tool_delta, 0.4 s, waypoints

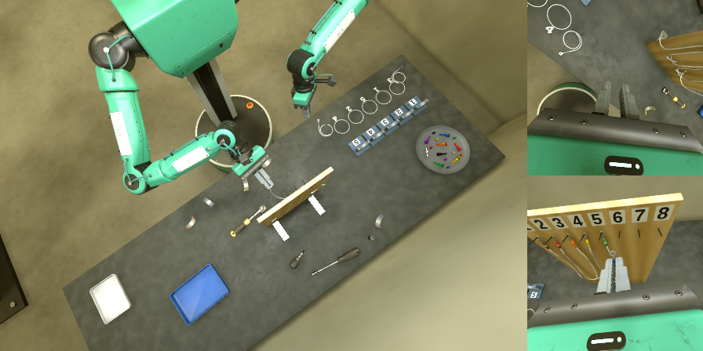R -46 817 158, 55 57 -61, -74 -1 -68, 4. L 98 884 439, 16 94 -31, -36 -23 -90, 16. Base. Camera 1183, -7 97 22, 100 8 0

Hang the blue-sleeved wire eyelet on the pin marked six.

R501503507500500500496 L500500500 B500500500
